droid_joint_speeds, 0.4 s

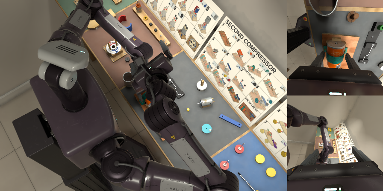R joints 90 45 -37 139 -68 13 -84, 324 35 564, 26 84 -48, 90 -3 43, 110. L joints 67 48 -99 117 -62 -21 62, 339 114 63, 0 -18 -98, 100 1 0, 69. Torso joints 832. Base. Camera 99 -461 1516, 14 37 -92, 87 -49 -7

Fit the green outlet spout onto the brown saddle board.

[0.00, 0.00, 0.00, 0.00, 0.00, 0.00, 0.00, 0.00, 0.26, 0.17, 0.02, 0.31, -0.16, -0.07, -0.35, 0.74, 0.000, 0.000, 0.000, 0.000]
